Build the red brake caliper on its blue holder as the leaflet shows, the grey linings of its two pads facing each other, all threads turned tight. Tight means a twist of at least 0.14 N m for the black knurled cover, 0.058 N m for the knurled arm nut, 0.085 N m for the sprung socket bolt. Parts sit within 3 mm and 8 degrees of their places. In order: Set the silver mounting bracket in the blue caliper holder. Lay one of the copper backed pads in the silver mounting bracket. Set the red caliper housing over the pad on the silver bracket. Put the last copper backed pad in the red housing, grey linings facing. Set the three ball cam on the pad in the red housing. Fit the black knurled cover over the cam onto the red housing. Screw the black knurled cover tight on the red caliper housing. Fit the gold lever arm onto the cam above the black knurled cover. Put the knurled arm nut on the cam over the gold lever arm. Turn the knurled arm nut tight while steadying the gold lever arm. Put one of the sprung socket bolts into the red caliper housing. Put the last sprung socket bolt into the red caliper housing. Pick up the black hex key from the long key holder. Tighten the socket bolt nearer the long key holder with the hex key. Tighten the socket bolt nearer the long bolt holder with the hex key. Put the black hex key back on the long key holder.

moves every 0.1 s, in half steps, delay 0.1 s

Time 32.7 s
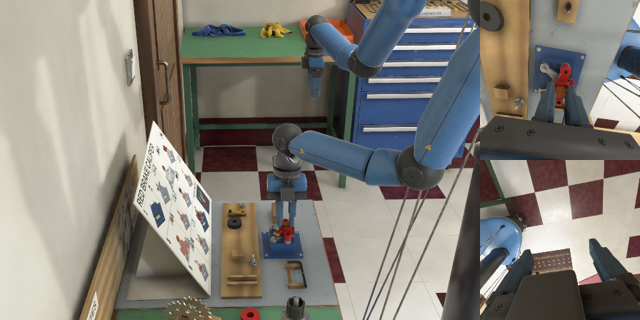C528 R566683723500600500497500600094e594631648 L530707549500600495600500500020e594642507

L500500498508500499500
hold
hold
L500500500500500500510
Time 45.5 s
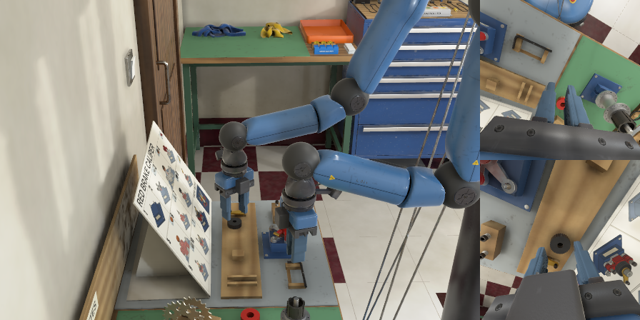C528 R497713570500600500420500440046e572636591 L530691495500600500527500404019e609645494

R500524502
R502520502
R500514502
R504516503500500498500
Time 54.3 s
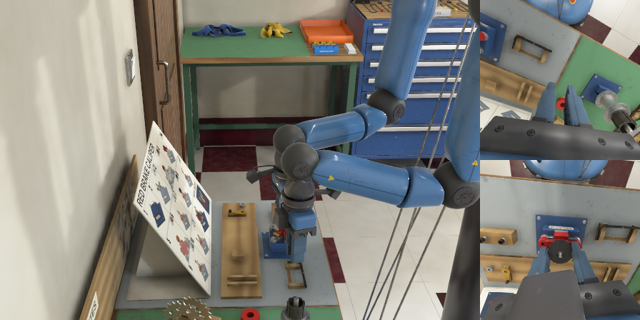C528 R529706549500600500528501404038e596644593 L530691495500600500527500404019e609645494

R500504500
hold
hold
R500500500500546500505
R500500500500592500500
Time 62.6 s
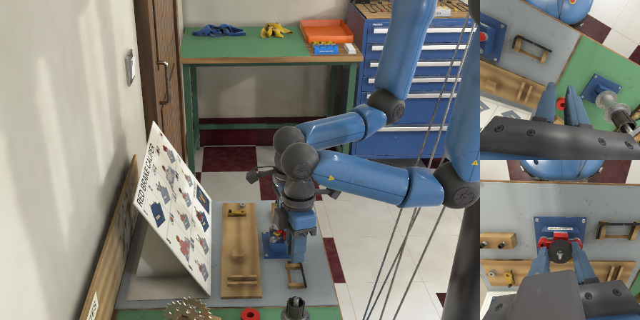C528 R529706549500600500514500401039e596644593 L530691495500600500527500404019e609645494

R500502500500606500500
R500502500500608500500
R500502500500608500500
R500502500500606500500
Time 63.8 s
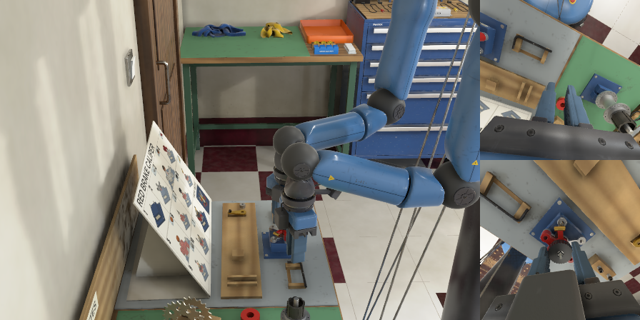C528 R530707549500600499426500567039e597644593 L530691495500600500527500404019e609645494

R500502500500608498500
R500502500500606500500
R500502500500606500500
R500502500500606500500
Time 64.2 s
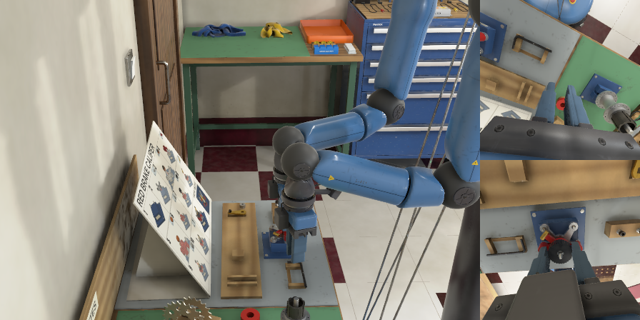C528 R530707549500600500498500600039e596644593 L530691495500600500527500404019e609645494

R500502500500608500500
R500502500498608500500
R500502500498608500500
R500502500500606500500
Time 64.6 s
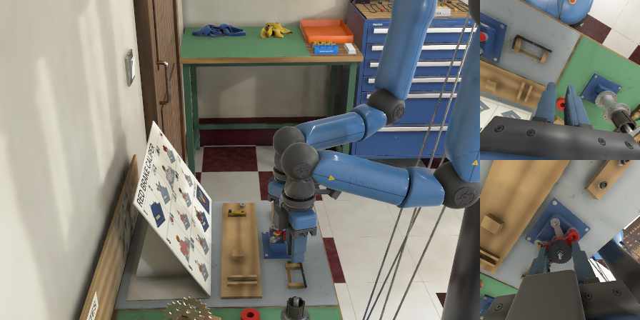C528 R530707549500600500572500570039e596644593 L530691495500600500527500404019e609645494

R500502500502606500500
R500502500500606500500
R500502500500608500500
R500502500500608500500
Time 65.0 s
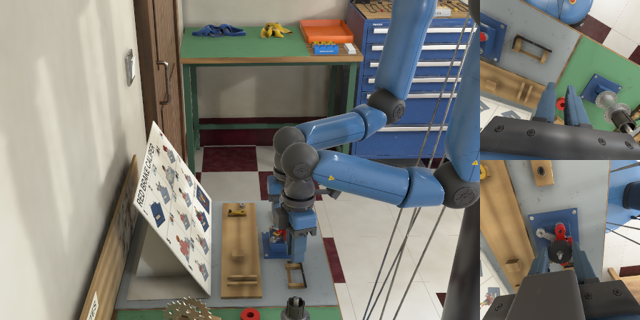C528 R530707549500600500600500496039e596644593 L530691495500600500527500404019e609645494

R500502500500600500500
R500502500500562500500
hold
hold
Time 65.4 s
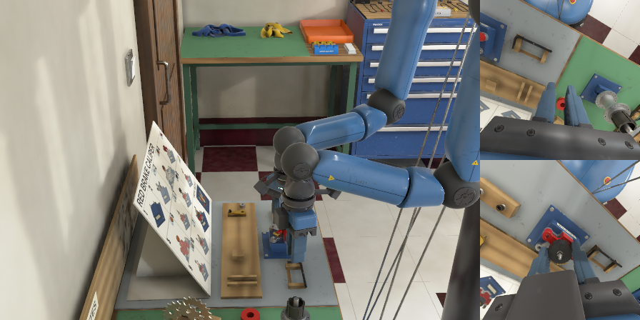C528 R529707549500600500575500434039e596644593 L530691495500600500527500404019e609645494

R500502500500500500500
hold
R500502500500500500510
R500502500500498500505
R500502500500498500500
hold
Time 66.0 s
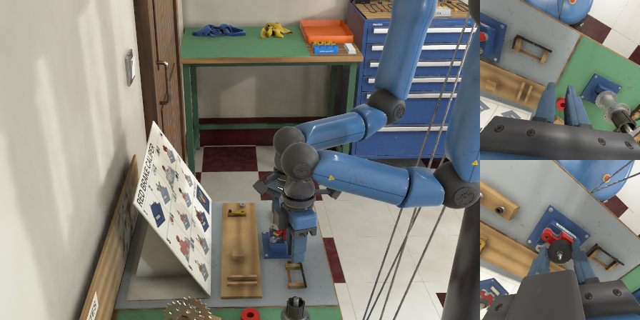C528 R529707549500600500574500433039e596644593 L530691495500600500527500404019e609645494

hold
hold
R502498500500492500500
R502498500500454500500
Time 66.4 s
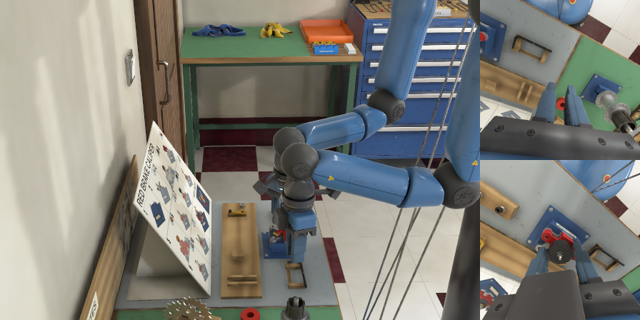C528 R529707549500600500574500433044e596644593 L530691495500600500527500404019e609645494

R500498500500414500500
R500500500500398500500
R500500500500394500500
R500500500500392500500
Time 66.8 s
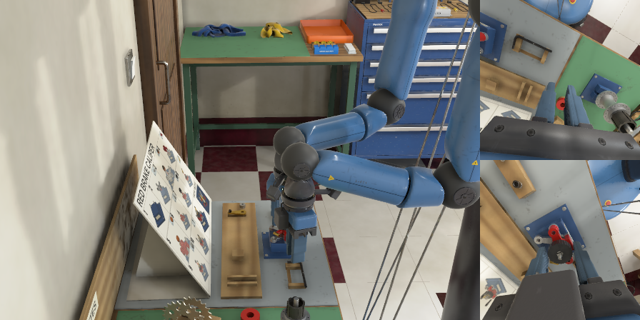C528 R530707549500600500598500481044e597644593 L530691495500600500527500404019e609645494

R500498500500392500500
R500498500500394500500
R500500500500394500500
R500500500500394500500
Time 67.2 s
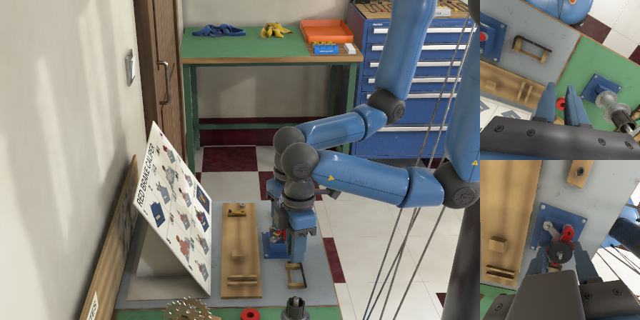C528 R530707549500600500581500559044e597644593 L530691495500600500527500404019e609645494

R500500500500394500500
R500498500500392500500
R500500500500392500500
R500500500500394500500
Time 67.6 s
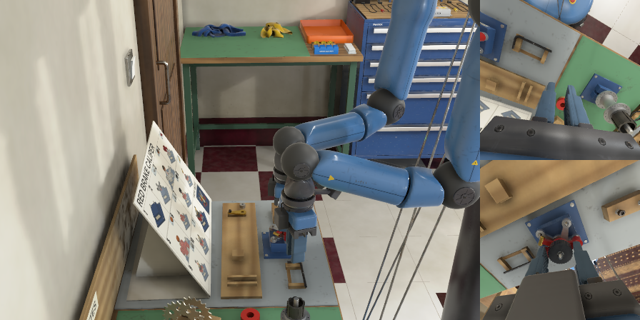C528 R530707549500600500512500599044e596644593 L530691495500600500527500404019e609645494

R500500500500394500500
R500498500500394500500
R500500500500392500500
R500500500500392500500
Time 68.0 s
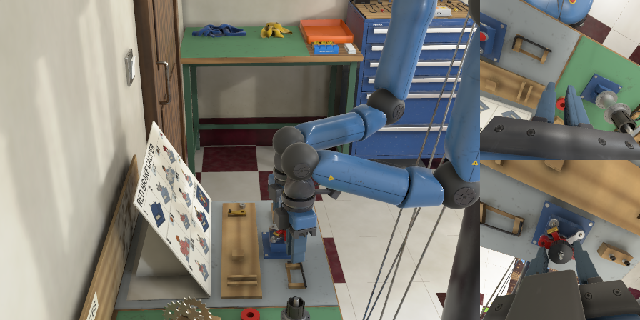C528 R529707549500600500436500576044e596644593 L530691495500600500527500404019e609645494

R502500500500394500500
R502498500500394500500
R500498500500392500500
R500500500500392500500
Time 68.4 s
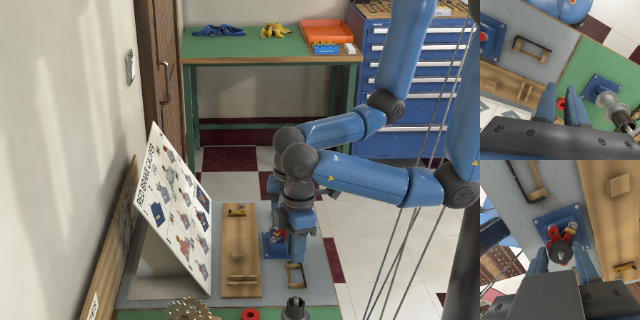C528 R530707549501600500400501505044e596644593 L530691495500600500527500404019e609645494

R500500502500394500500
R500500500500394500500
R500500500500394500500
R500500500498392500500
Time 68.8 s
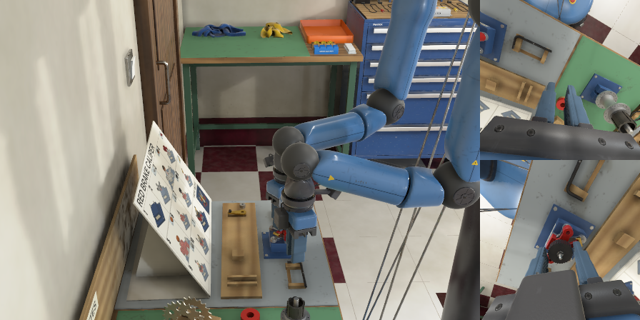C528 R530707549501600500428501430044e596644593 L530691495500600500527500404019e609645494

R500500500498392500500
R500500500500394502500
R500498500500402502500
R502498500500438500500
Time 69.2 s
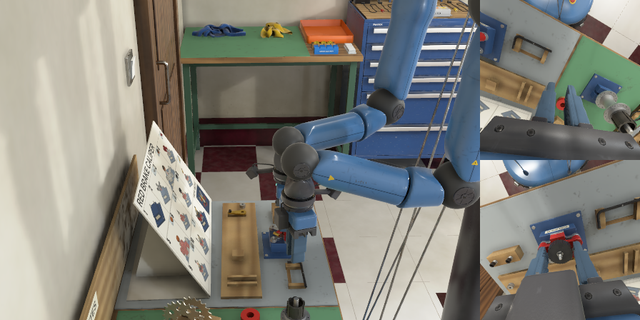C528 R529707549500600500502500400044e596644593 L530691495500600500527500404019e609645494

R502500500500478500500
R500500500
R500500500500502500491
hold
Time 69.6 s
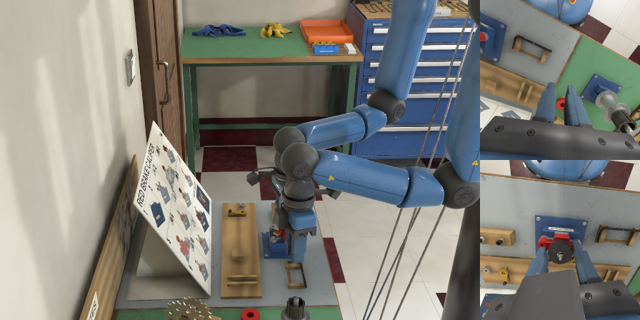C528 R530707549500600500530500405044e597644593 L530691495500600500527500404019e609645494

R500500500500500500500
hold
hold
hold
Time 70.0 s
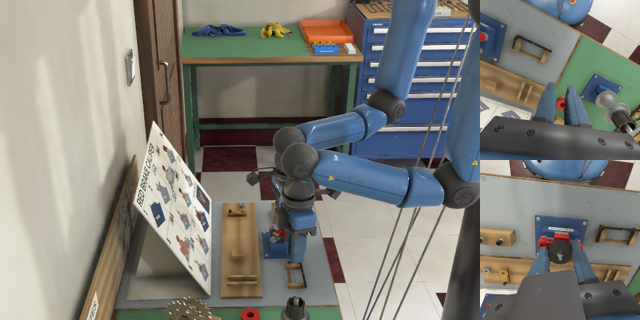C528 R530707549500600500529500404039e597644593 L530691495500600500527500404019e609645494

R500498500500508500495
R500500500500546500500
R500500500500586500500
R500500500500602500500
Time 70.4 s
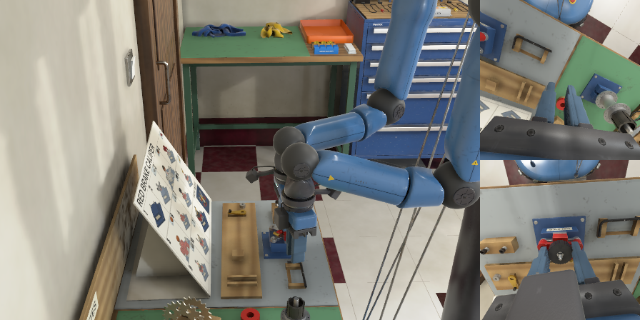C528 R530707549500600500514500401039e596644593 L530691495500600500527500404019e609645494

R500500500500606500500
R500500500500608500500
R500500500500608500500
R500500500500606500500
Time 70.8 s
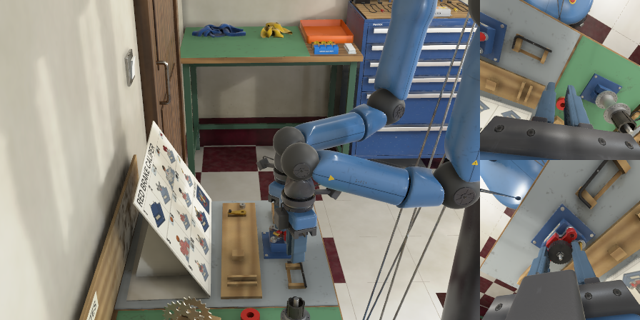C528 R530707549500600500431500428039e596644593 L530691495500600500527500404019e609645494

R500500500500606500500
R500500500500608500500
R500500500500608498500
R500500500500606498500
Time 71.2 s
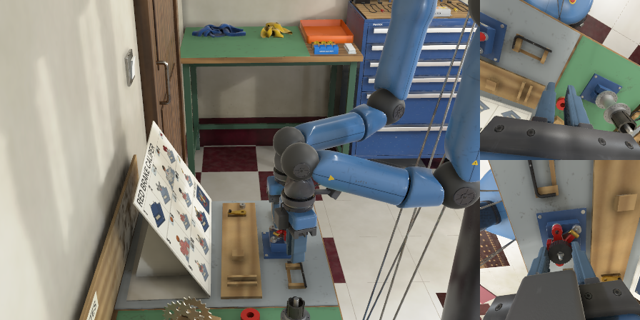C528 R530707549500600500400500501039e596644593 L530691495500600500527500404019e609645494

R500500500500606500500
R500500500500606500500
R500500500500606500500
R502500500500608500500
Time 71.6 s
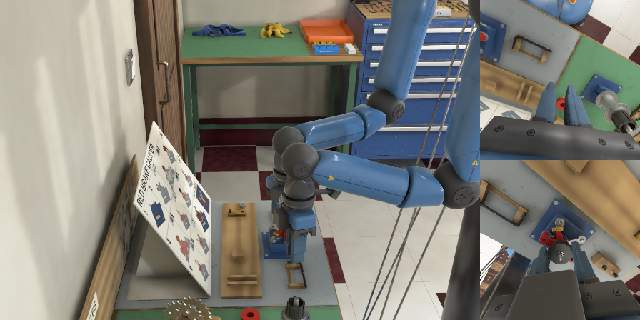C528 R529707549501600500432500574039e596644593 L530691495500600500527500404019e609645494

R502500500500608500500
R500500500500608500500
R500500500500606500500
R500500500498606500500
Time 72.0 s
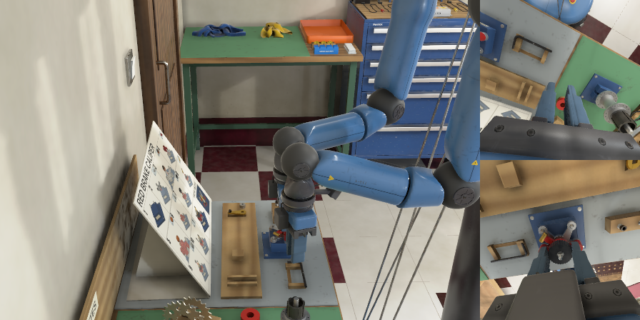C528 R529707549500600500498500600039e596644593 L530691495500600500527500404019e609645494

R500500500498608500500
R500500500500608500500
R500500500500606500500
R500500500500606500500
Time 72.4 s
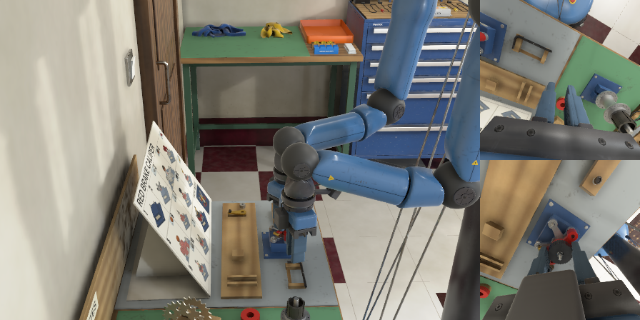C528 R529707549500600500572500570039e596644593 L530691495500600500527500404019e609645494

R500500500500608500500
R500500500500608500500
R500500500500606500500
R500500500500606500500
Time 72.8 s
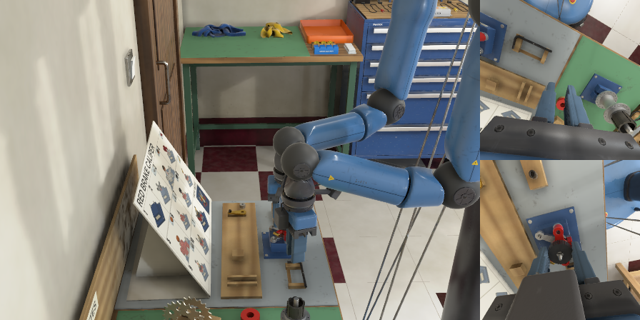C528 R530707549500600500599500485039e597644593 L530691495500600500527500404019e609645494

R500500500500600500500
R500500500500562500500
hold
hold
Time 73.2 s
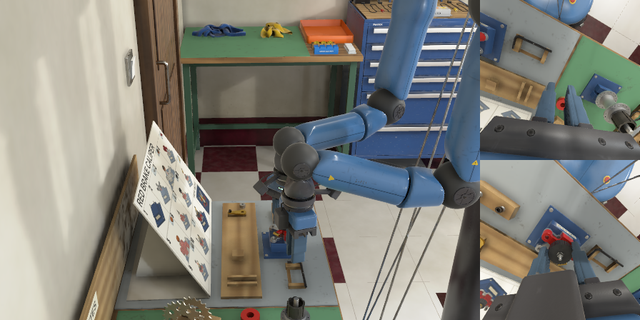C528 R530707549500600500575500433039e597644593 L530691495500600500527500404019e609645494

R500500500500500500500
R500500500500500500510
R500500500500500500505
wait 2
R500500500500494500500
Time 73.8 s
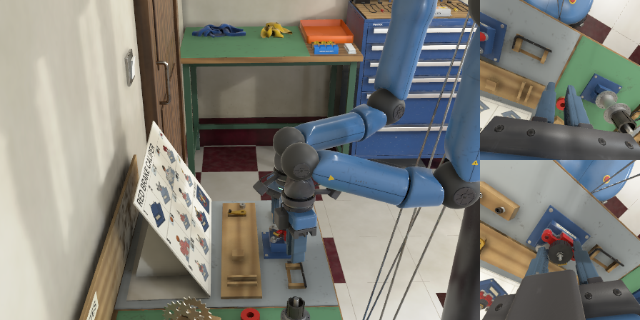C528 R530707549500600500575500433044e596644593 L530691495500600500527500404019e609645494

R500500500500458500500
R500498500500420500500
R500498500500404500500
R500498500500402502500
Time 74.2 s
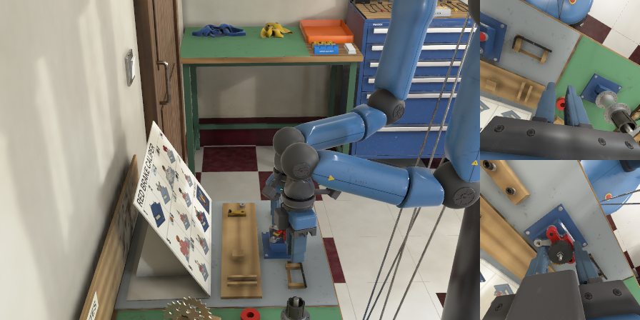C528 R529707549500600500595500469044e596644593 L530691495500600500527500404019e609645494

R500500500500402502500
R500500500500402500500
R500500500500400500500
R500498500500400500500
